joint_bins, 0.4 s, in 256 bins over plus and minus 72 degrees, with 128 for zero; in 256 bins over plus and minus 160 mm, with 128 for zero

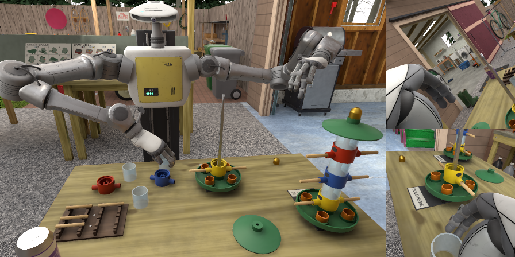R joints 78 60 -102 133 33 -28 87, 470 -18 43, -27 32 -91, 76 65 0, 58, tips 13 14 134, 26 88 136, 7 88 135, -11 43 71. L joints 15 78 22 106 123 -69 -29, 552 434 312, 29 -40 -87, -51 70 -50, 66, tips 12 -10 134, 25 -92 136, 7 -92 135, -11 -44 72. Torso joints 572. Base. Camera 1238 -65 513, -89 19 -41, 20 98 1

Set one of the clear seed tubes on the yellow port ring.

128 127 126 127 125 129 130 103 129 131 128 128 122 128 128 123 128 128 128 128 128 128 128 128 128 128 128 163 128 128 128 128 128 128 128 128 128 128 128 128 129 128 128 128
